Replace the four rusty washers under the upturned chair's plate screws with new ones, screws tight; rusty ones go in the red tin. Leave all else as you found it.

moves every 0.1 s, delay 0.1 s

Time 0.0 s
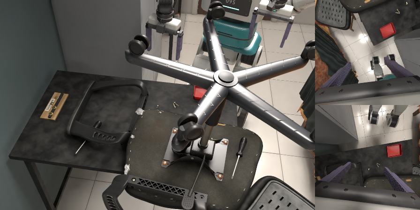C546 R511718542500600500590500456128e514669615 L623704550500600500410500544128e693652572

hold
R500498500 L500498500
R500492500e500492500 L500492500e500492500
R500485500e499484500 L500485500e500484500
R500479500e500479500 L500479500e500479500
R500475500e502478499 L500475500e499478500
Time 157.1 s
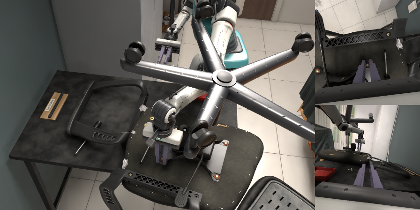C546 R510750565478500402402500522018e554745700 L511753425501600499405502533015e558694484

L509501492
L504501492
R500500499 L498500498
L497500500
hold
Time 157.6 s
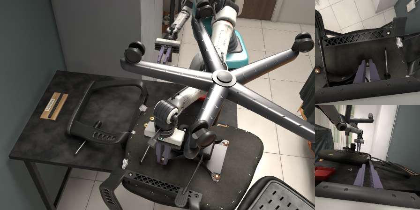C546 R510750566478500402402500522018e554744700 L512753424500600500406500533013e557693484

L500500501
hold
hold
L493500501
L488500503
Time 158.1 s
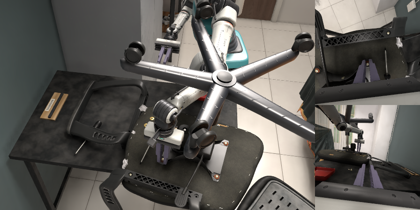C546 R510750565478500402402500522018e554744700 L512753425500600500406500533013e556693484

L490500508
L494500511
L503500502
L509500490
L507501483
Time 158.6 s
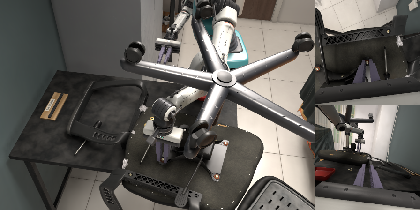C546 R510750566478500402402500522018e554744700 L512753425500600500406500533013e558693484

L503500484
L495500498
R501500499 L490500512
L491500518
L496500516
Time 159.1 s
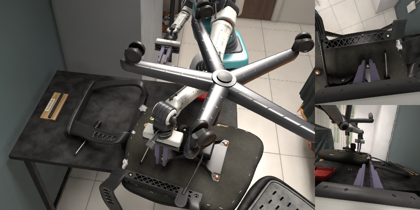C546 R510750565478500402402500522018e554745700 L511753424501600499405501533015e556693484

R499500501 L503500504
R499500502 L509501490
L507501482
R501500499 L504500484
L496500498
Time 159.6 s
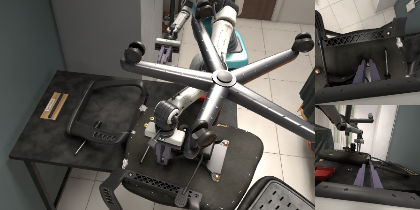C546 R510750566478500402402500522018e554744701 L511753423498600501406498534014e554690484

R501500498 L490500512
R500500500 L491500518
L496500516e517507498
L503500503e512498497
R499501501 L509500489e501492498
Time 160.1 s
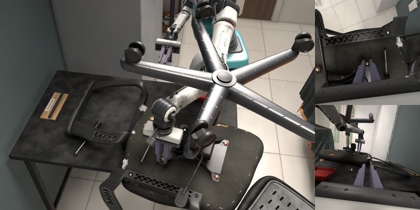C546 R510750565478500402402500522018e554744700 L512753426501600499406501533014e560693483

L507501482
L504500484
L496500497
R501499499 L490500511
L490500519
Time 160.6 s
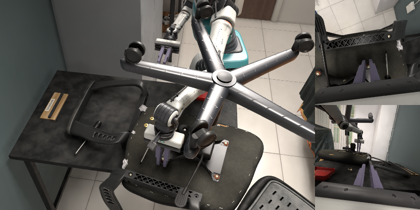C546 R510750565478500402402500522018e554745700 L511753423500600500406499533013e555691484

L496500517
R499501501 L503500503
L509500490
R499500500 L507501482
L504500484
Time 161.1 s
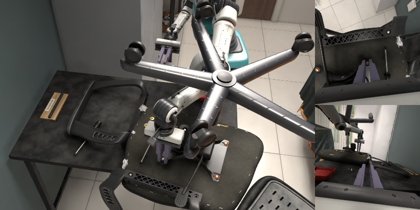C546 R510750566478500402402500522018e554744700 L512753424499600501406499534014e556691484

R501500499 L496500498
L490500511
L490500518
L496500516
R499500501 L503500504
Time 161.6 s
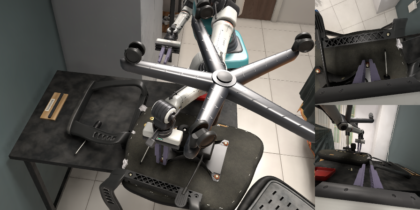C546 R510750565478500402402500522018e554744700 L511753425501600499405502532015e557692484

L509501490
L507501482
L504500484
L496500498
R501500499 L490500512
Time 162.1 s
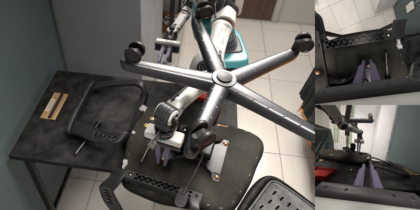C546 R510750566478500402402500522018e554744700 L511753422499600501406499533013e554690484

L490501518
L496500517
R499500501 L503500504
L509500492
R499500501 L504500492
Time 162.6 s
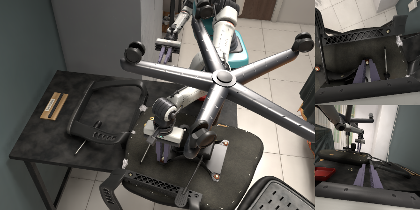C546 R510750566478500402402500522018e554744700 L512753425500600500406500533013e559692483

R500500499 L498500498
L497500500
hold
hold
L500498500500500500504
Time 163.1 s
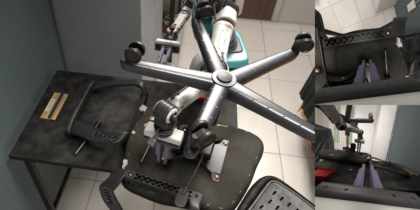C546 R510750565478500402402500522018e554744700 L512753425500600500406500533013e558692483

L500496500
L501497500
hold
hold
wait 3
L500500500499500500496
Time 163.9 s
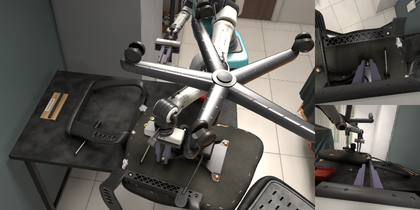C546 R510750565478500402402500522018e554744700 L512752425500600500406500533017e558692483

hold
L497500502
L491500505
L491500509
L494500516501500501500e512503498
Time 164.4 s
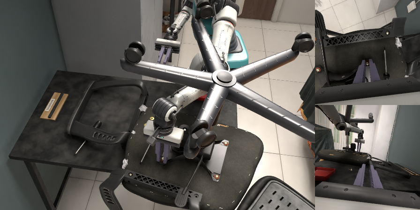C546 R510750565478500402402500522018e554744700 L511752425501600499405502532015e559692483

R500500501 L500500513
R499500502 L508500498
L509500485
R500500500 L505501480
R501500498 L499500487
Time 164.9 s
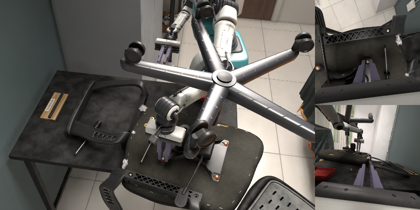C546 R509750566478500402402500522018e554744701 L512752425499600501406499533015e559691483

L492500503
L491501515
L494501521
L501501513
R499500502 L508501498
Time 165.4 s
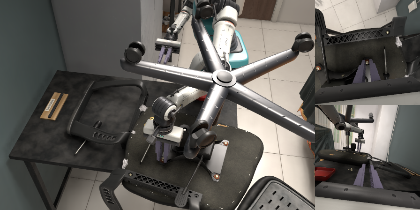C546 R510750565478500402402500522018e554744700 L512752427502600498405502532015e561692483

L509501485
R500500500 L505500480
R501500498 L499500487
L491500504
L491500515
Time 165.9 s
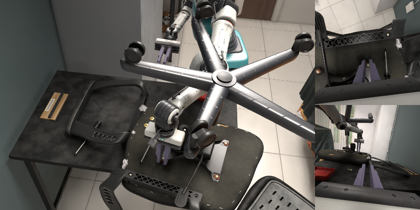C546 R510750566478500402402500522018e554744700 L512752423499600501406499533014e557690483

L494500520
L501500513
R499500502 L508500498
L509501485
L505501480
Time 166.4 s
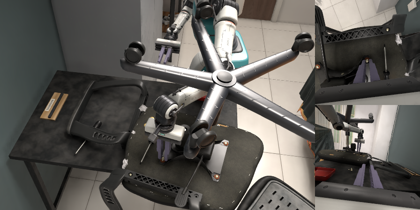C546 R510750566478500402402500522018e554744700 L513752427500600500406500533014e562692483

R501500498 L499500487
L491500504
L491500515
L494501520e519505497
R499500501 L501501513
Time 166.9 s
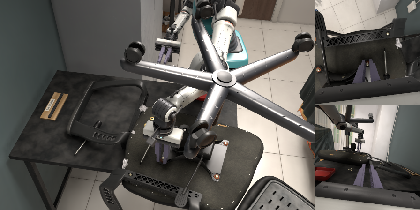C546 R510750565478500402402500522018e554745700 L512752426501600499405502532015e562692483

R499500502 L508501498
L509501485
L505500479
R501500499 L499500487
L491500504
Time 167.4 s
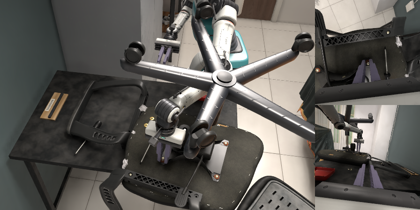C546 R510750566478500402402500522018e554744701 L512752424498600501406498533015e559690483

R501500498 L491500515
R500500500 L494500520
R499500501 L501500514
L508500498
R499501501 L509501485
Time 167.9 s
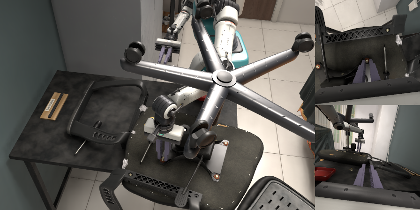C546 R510750565478500402402500522018e554745700 L513752428501600499405502532014e564691482

L505501479
R501500499 L499500486
L491500504
L491500515
L495500520
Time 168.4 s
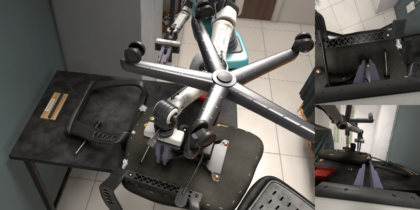C546 R510750565478500402402500522018e554745700 L511752424500600500405500533014e557690483

L497500513
R499500501 L498500497
L497500489
L498500493
L499500497
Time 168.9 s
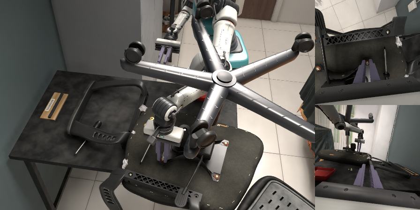C546 R510750566478500402402500522018e554745700 L512752425501600500405501532013e559690483

hold
hold
hold
L500499500
L500498501
L495498503
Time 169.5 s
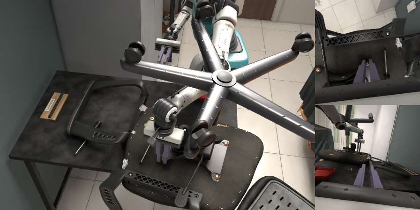C546 R510750566478500402402500522018e554745700 L512752425500600500406500533013e559690483

L491499506
L492500512
L497500516
L505500506
L510500489
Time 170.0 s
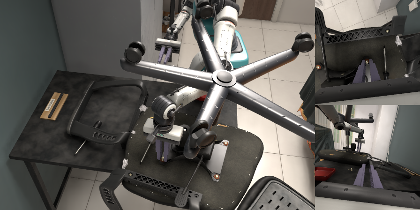C546 R510750565478500402402500522018e554745700 L512752428502600499405502532014e564691482

L508500481
R500500499 L503500482
L495500496
R501500499 L490500511
L493501519
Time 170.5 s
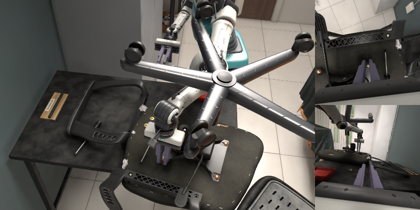C546 R510750565478500402402500522018e554745700 L511752424500600500405500533013e558690483

L498501518
R499500501 L505500504e515497497
L510500489e502492497
R499500501 L508501481
R500500500 L503501482
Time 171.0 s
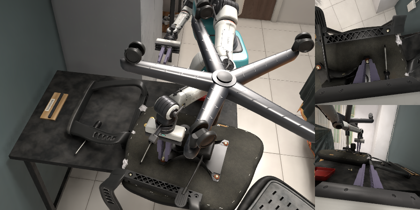C546 R510750566478500402402500522018e554744700 L513752425499600500406499533015e561689482

L496500496
L490500511
L492501519
L498501518
L505500505
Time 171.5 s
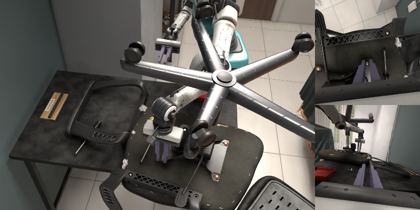C546 R510750565478500402402500522018e554744700 L512752427501600499405502532014e563690482

L510500489
L508501480
L503501482
L496501497
R501500499 L490501511
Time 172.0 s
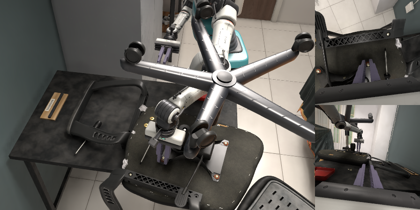C546 R510750566478500402402500522018e554744700 L511752423498600501406498533014e557689483

L492500518
L498500518
R499500501 L505500505
L510500489
L508500480
